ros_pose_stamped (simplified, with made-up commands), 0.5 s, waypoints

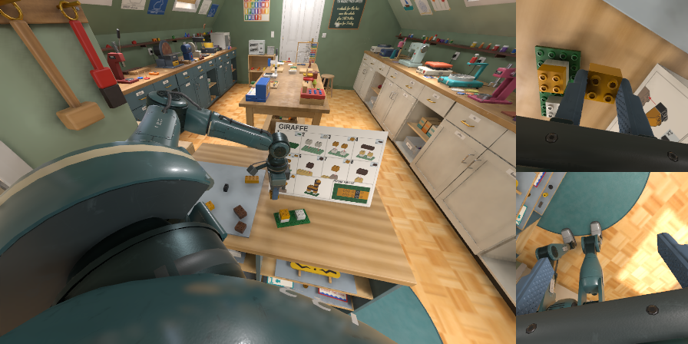R 379 -263 316, 0 0 -100, 0 -100 0, 110. L 406 361 90, 0 0 -100, 58 81 0, 30. Base. Head 50 41. Camera 83 65 575, 48 58 -66, 77 -64 0
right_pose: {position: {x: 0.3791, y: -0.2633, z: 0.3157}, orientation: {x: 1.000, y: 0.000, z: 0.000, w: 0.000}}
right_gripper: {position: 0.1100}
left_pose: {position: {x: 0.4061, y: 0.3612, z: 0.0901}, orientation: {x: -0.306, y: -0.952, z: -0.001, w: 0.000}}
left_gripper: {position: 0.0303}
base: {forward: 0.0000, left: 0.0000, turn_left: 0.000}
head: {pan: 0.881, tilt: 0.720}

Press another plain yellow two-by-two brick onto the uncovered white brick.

left_pose: {position: {x: 0.4507, y: 0.2703, z: 0.0777}, orientation: {x: -0.263, y: -0.965, z: 0.004, w: -0.003}}
left_gripper: {position: 0.0001}
base: {forward: 0.0001, left: 0.0000, turn_left: 0.000}
head: {pan: 0.878, tilt: 0.721}
